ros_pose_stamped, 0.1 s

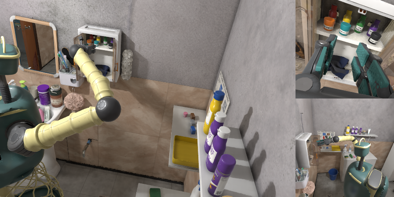R 599 142 1488, 66 71 -27, 73 -68 0, 40. Base. Camera 14 -1268 2110, 52 65 -55, 82 -57 11
pose: {position: {x: 0.5992, y: 0.1418, z: 1.4879}, orientation: {x: -0.729, y: -0.318, z: -0.556, w: 0.242}}
gripper: {position: 0.0404}
base: {forward: 0.0000, left: 0.0000, turn_left: 0.000}

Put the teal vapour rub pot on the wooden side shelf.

pose: {position: {x: 0.6286, y: 0.1793, z: 1.4879}, orientation: {x: -0.727, y: -0.317, z: -0.558, w: 0.244}}
